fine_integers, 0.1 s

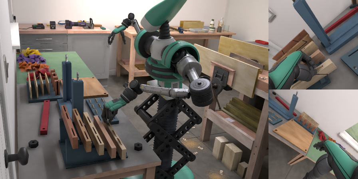R 137 -575 302, 0 0 -100, 100 0 0, 96, tips 15 -12 123, 21 106 124, 4 106 125, -13 107 122, -28 104 102. L 432 220 84, 16 0 -99, -99 2 -16, 0, tips 14 -41 123, 21 -54 125, 6 -53 125, -11 -43 56, -22 -42 51. Base. Camera 794 1398 737, -36 -86 -36, -93 36 6
13686,-57467,30177,-22211,-22216,-7,9600,1494,-1203,12307,2112,10564,12424,394,10632,12533,-1255,10668,12163,-2813,10436,10223,43215,22032,8438,-21135,21622,-1612,0,1414,-4134,12343,2138,-5402,12526,571,-5348,12486,-1051,-4267,5582,-2221,-4192,5101,0,0,0

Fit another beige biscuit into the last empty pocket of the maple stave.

13735,-57449,30188,-22211,-22215,0,9600,1492,-1200,12307,2112,10562,12425,393,10631,12533,-1256,10666,12164,-2813,10435,10224,43259,22004,8464,-21154,21618,-1589,0,1474,-4528,12196,2114,-5195,12425,567,-5099,12387,-1024,-4249,5586,-2181,-4196,5113,2,-8,-1
